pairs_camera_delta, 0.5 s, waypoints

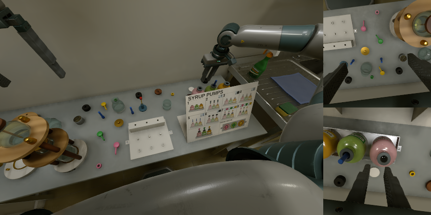R 269 -174 696, -2 47 88, -98 17 -11, 29. L -354 -84 312, 0 57 82, -97 21 -15, 128. Base. Head -15 55. Camera 1489, 0 -57 -82

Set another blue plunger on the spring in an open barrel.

R: position x=-199 y=+56 z=-3 rotation rx=-2.9 ry=+0.5 rz=-0.2 | L: position x=+0 y=+0 z=+0 rotation rx=+0.0 ry=+0.1 rz=-0.1 | base forward=+0 left=+0 turn_left=+0.0 | head pan=-0.1 tilt=+0.0
